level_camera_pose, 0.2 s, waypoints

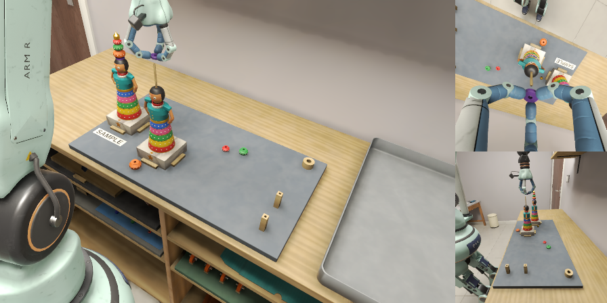R -151 356 726, 1 100 0, -77 0 63, 19, tips 0 -18 132, 15 8 131, -15 8 132. Base. Camera 678, 4 67 75, 100 -7 0
R462589432501600500423500563019t500500500i500500500m500500500 B500500500

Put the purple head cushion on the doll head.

R462590430504600502423502563004t500507495i493494495m509494494
